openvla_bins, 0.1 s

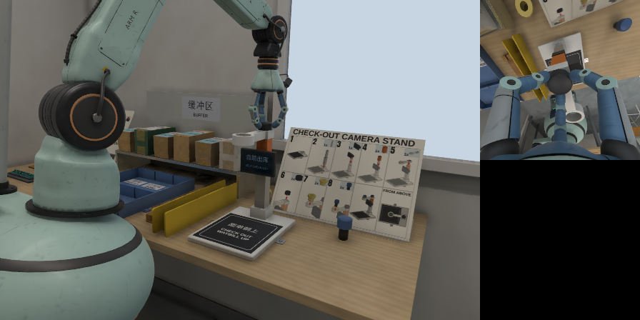R 74 -107 986, -3 97 23, 22 23 -95, 38, tips 0 -27 146, 23 12 146, -23 15 147. Base. Camera 420, 3 -97 -23

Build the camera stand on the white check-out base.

128 128 128 128 128 128 79 128 127 128 129 129 128 127 128 128 128 128 128
